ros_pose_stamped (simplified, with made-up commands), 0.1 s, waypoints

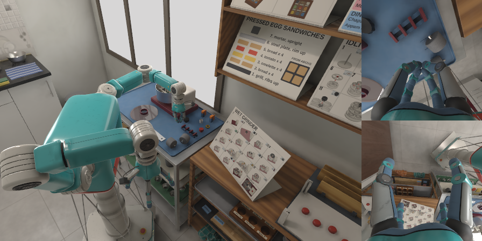R 315 -367 395, 0 0 -100, 0 100 0, 126, tips 0 -73 123, 72 0 123, 0 72 123, -72 0 123. L 448 281 138, 1 -12 -99, 77 -63 8, 6, tips 0 10 124, 8 0 124, 0 -10 124, -8 0 124. Base. Camera 384 -833 1035, 5 78 -63, 100 -7 0
right_pose: {position: {x: 0.3146, y: -0.3667, z: 0.3952}, orientation: {x: 0.001, y: -1.000, z: 0.000, w: 0.001}}
right_gripper: {position: 0.1261}
right_thumb: {thumb_x: 0.0000, thumb_y: -0.0726, thumb_z: 0.1232}
right_index: {index_x: 0.0724, index_y: 0.0000, index_z: 0.1233}
right_middle: {middle_x: 0.0000, middle_y: 0.0724, middle_z: 0.1233}
right_ring: {ring_x: -0.0724, ring_y: 0.0000, ring_z: 0.1233}
left_pose: {position: {x: 0.4483, y: 0.2812, z: 0.1382}, orientation: {x: 0.902, y: 0.428, z: -0.022, w: 0.055}}
left_gripper: {position: 0.0061}
left_thumb: {thumb_x: 0.0000, thumb_y: 0.0100, thumb_z: 0.1236}
left_index: {index_x: 0.0079, index_y: 0.0000, index_z: 0.1240}
left_middle: {middle_x: 0.0000, middle_y: -0.0095, middle_z: 0.1239}
left_ring: {ring_x: -0.0076, ring_y: 0.0000, ring_z: 0.1243}
base: {forward: 0.0000, left: 0.0000, turn_left: 0.000}

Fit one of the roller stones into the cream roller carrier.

right_pose: {position: {x: 0.3150, y: -0.3664, z: 0.3952}, orientation: {x: 0.000, y: -1.000, z: 0.000, w: 0.000}}
right_index: {index_x: 0.0723, index_y: 0.0000, index_z: 0.1233}
right_ring: {ring_x: -0.0723, ring_y: 0.0000, ring_z: 0.1233}
left_pose: {position: {x: 0.4576, y: 0.2656, z: 0.1319}, orientation: {x: 0.943, y: 0.328, z: -0.028, w: 0.052}}
left_gripper: {position: 0.0435}
left_thumb: {thumb_x: 0.0000, thumb_y: 0.0310, thumb_z: 0.1235}
left_index: {index_x: 0.0319, index_y: 0.0000, index_z: 0.1230}
left_middle: {middle_x: 0.0000, middle_y: -0.0315, middle_z: 0.1229}
left_ring: {ring_x: -0.0316, ring_y: 0.0000, ring_z: 0.1233}
